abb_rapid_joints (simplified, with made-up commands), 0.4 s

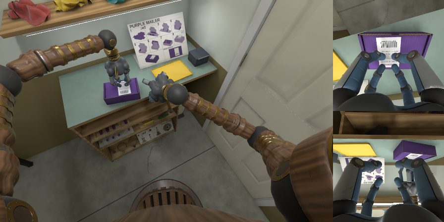R joints 52 40 -95 131 9 -79 -2, 661 -13 1034, 74 28 -61, 15 82 56, 60, tips 0 -40 179, 40 0 179, 0 40 179, -40 0 179. L joints 34 82 -98 80 82 -80 9, 783 180 965, 1 0 -100, -78 63 -1, 33, tips 0 26 179, 25 0 179, 0 -27 179, -27 0 179. Torso joints 414. Base. Head -7 57. Camera 106 -8 1645, 53 -7 -84, -13 -99 0
T_ROB_R: MoveAbsJ [52.2,40.4,-95.3,130.6,8.8,-79.0,-1.7], v10, fine, tool0;
T_ROB_R: g_MoveTo 59.9;
T_ROB_R: Set_thumb [0.0,-39.6,179.0];
T_ROB_R: Set_index [39.8,-0.3,178.9];
T_ROB_R: Set_middle [0.1,39.9,178.9];
T_ROB_R: Set_ring [-40.0,-0.1,178.7];
T_ROB_L: MoveAbsJ [33.8,81.7,-97.9,80.4,82.0,-80.4,8.9], v10, fine, tool0;
T_ROB_L: g_MoveTo 33.1;
T_ROB_L: Set_thumb [0.0,25.6,179.0];
T_ROB_L: Set_index [24.8,0.1,179.2];
T_ROB_L: Set_middle [-0.2,-27.1,179.3];
T_ROB_L: Set_ring [-26.6,0.0,179.3];
Set_torso [414.2];
Set_base [0.0,0.0,0.0];
Set_head [-7.3,57.2];

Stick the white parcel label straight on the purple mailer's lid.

T_ROB_R: MoveAbsJ [52.1,40.4,-95.3,130.6,8.8,-79.0,-1.7], v10, fine, tool0;
T_ROB_R: g_MoveTo 59.6;
T_ROB_R: Set_index [39.6,-0.3,178.9];
T_ROB_R: Set_middle [0.1,40.0,178.9];
T_ROB_R: Set_ring [-40.1,-0.1,178.7];
T_ROB_L: MoveAbsJ [35.5,82.2,-99.2,87.5,79.7,-80.2,14.7], v80, fine, tool0;
T_ROB_L: g_MoveTo 19.6;
T_ROB_L: Set_thumb [0.0,19.1,176.9];
T_ROB_L: Set_index [15.8,0.1,175.4];
T_ROB_L: Set_middle [-0.2,-17.0,175.2];
T_ROB_L: Set_ring [-16.7,-0.2,175.3];
